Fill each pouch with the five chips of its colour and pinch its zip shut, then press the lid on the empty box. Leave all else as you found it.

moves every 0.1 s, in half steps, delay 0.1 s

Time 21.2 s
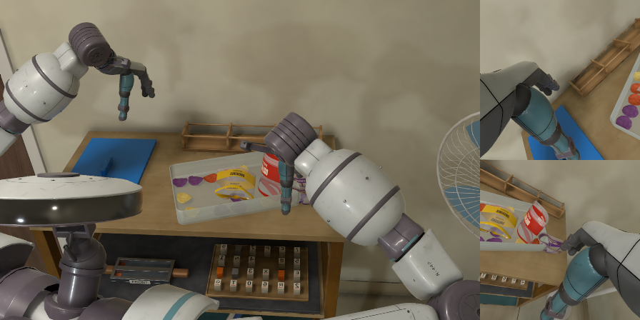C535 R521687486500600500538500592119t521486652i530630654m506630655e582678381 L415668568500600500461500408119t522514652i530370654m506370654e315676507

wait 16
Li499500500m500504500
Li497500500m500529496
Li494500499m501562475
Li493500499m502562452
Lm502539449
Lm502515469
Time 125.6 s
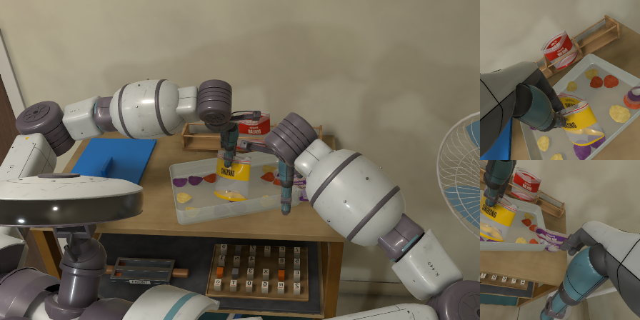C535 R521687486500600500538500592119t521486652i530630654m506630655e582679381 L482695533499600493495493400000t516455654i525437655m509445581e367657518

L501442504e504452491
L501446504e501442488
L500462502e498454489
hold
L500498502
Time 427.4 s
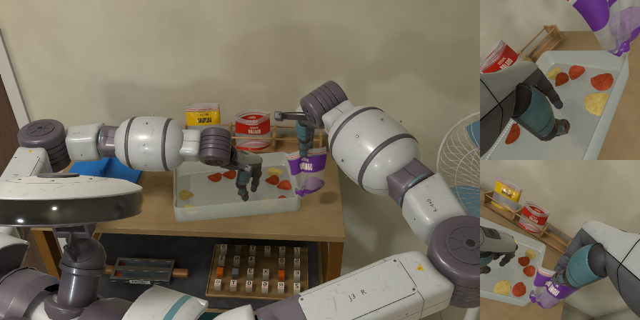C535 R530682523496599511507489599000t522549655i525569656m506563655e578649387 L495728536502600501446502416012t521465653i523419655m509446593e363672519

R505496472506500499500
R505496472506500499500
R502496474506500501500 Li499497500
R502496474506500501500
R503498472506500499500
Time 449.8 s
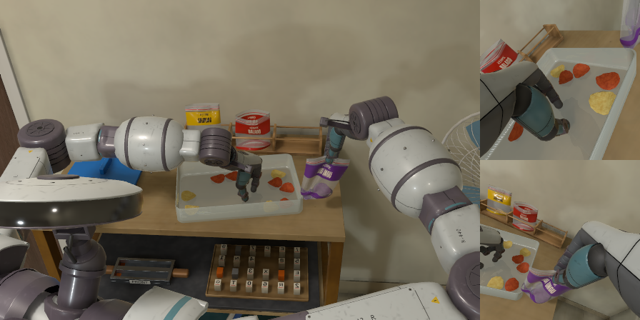C535 R547684517479597514509488599000t522549655i526569656m506564655e582655373 L494729536501600501446501416012t522465653i523419655m509446593e363672519

Li500501500
hold
Lt498504501
hold
hold
hold
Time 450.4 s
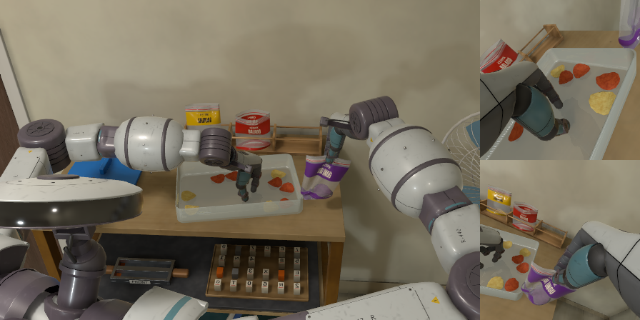C535 R547684517479597514509488599000t522549655i526569656m506564655e582655373 L494728536502600501446502416012t522465653i523419655m509446593e363672519

hold
hold
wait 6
Lt498505501
hold
hold
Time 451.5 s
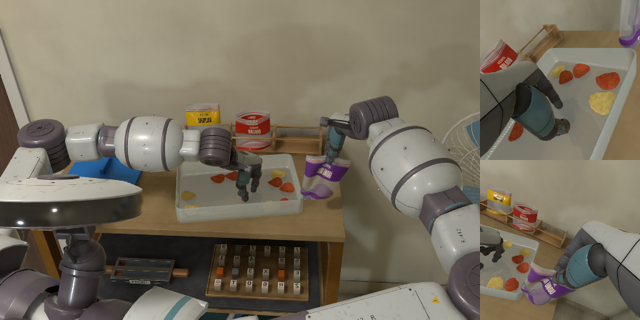C535 R547684517479597514509488599000t522549654i526569656m506564656e582655373 L494728536502600501446502416012t522465653i523419655m509446593e363672519

hold
hold
hold
hold
hold
Lt497505501
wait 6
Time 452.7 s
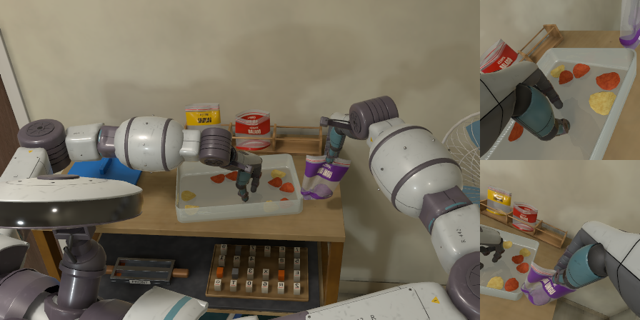C535 R547684517479597514509488599000t522549654i526569656m506564656e582654373 L494728536502600501446501416012t522465653i523419655m509446593e363672519

hold
hold
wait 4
Lt497506500
hold
Li500500499
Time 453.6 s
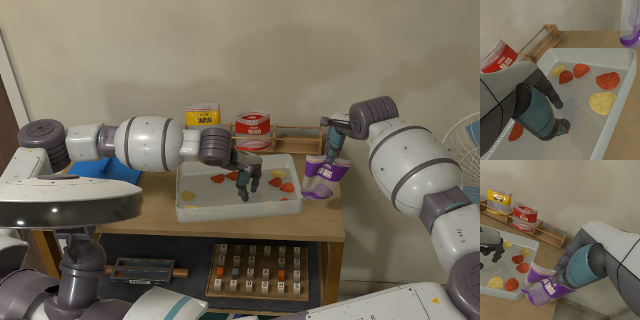C535 R547684517479597514509488599000t522550654i526569656m506564656e582654373 L494728536502600501446502416013t522465653i523419655m509446593e363672519

Lt497505501
hold
hold
Lt497505502
hold
Li499500501
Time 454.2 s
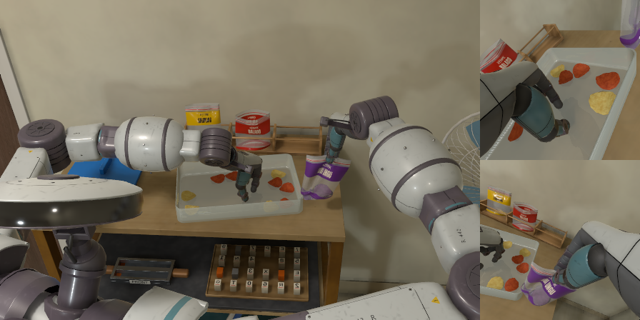C535 R547684517479597514509488599000t522550654i526569656m506564656e582654373 L494729536501600501446501416012t522465653i523419654m509446593e363672519

Lt497505501i500500501
R501498513497500497500
R495494521493500496500
R491492529491500496500 Li500499500
R493492529491500494500
R491490529493498494500
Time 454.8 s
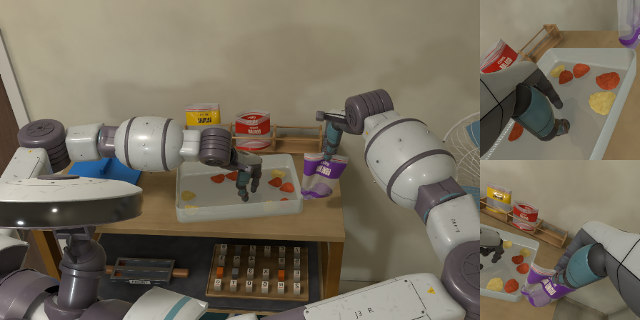C535 R546683520481598510509492599000t522549654i526569656m506564656e581652378 L494729536502600501446502416012t522465653i523419655m509446593e363672519

R491490527493498494500
R488492526493500494500
R483492527494500492500
R479494526494500492500 Lt498506501
R475494525494500492500
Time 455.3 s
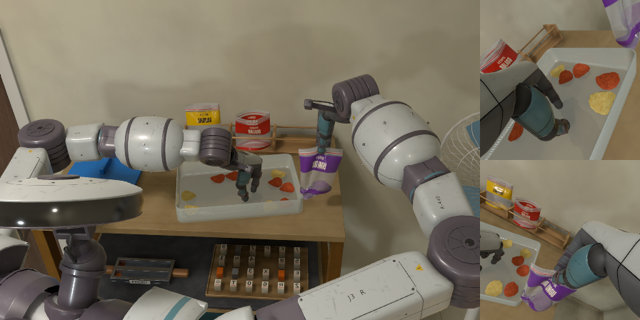C535 R542682526486599504508497600000t522549655i526569656m506564656e578648388 L494729536501600501446501416012t522465653i523419655m509446593e363672519

R476496523494500490500
R474498522494498490500e484476533
R472498522494498492500e484478533
R472496520494500490500e483482535 Li500499501
R470498515496500491500e485482527
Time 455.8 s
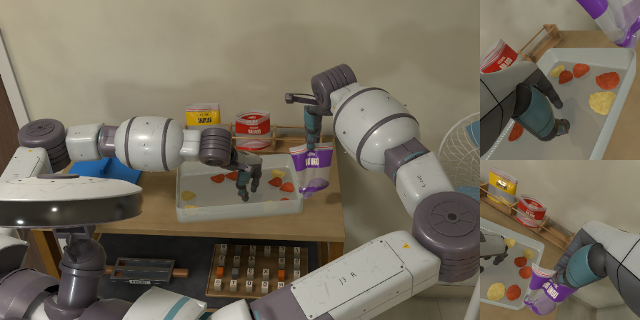C535 R535682530494600498507503600000t522549655i526569656m506564656e574644398 L494729536501600501446502416012t522465653i523419655m509446593e363671519

R469496509498498491500e487480518
R468494503502498490500e492484508
R468496494504500491500e496486499 Li499498500
R469494490504500491500 Li499497500
R469494490504498491500
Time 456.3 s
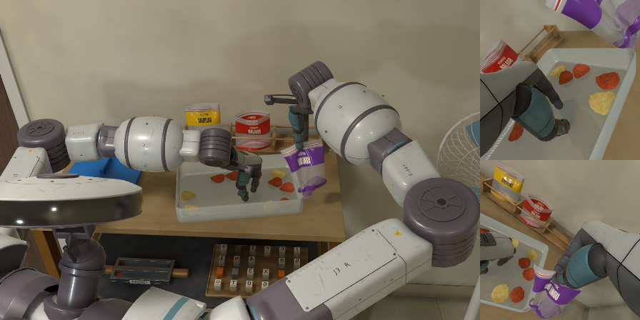C535 R527682531503600498507502600000t521549655i526569656m506564656e572640401 L494729536502600501446502416012t522465653i523419655m509446593e363672519

R467496490504498491500 Lt498506502
R468494488504500493500
R473494485506500493500
R478492480508498494500
R484492473509498496500
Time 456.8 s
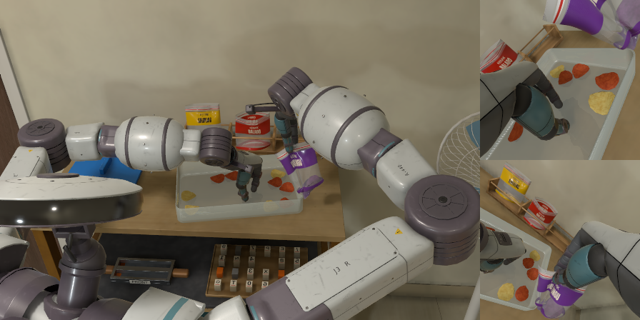C535 R520681527511599502506497600000t521549655i526569656m506564656e572638400 L495728536501600501446501416012t521464653i523418655m509446593e363671519

R489490470508500500500
R493490471508500500500
R494492472508498500500e513504462 Lt499507501i500499500
R495492470510498500500e514506458 Li499500500
R497490468510498502500e515510456 Li499500500
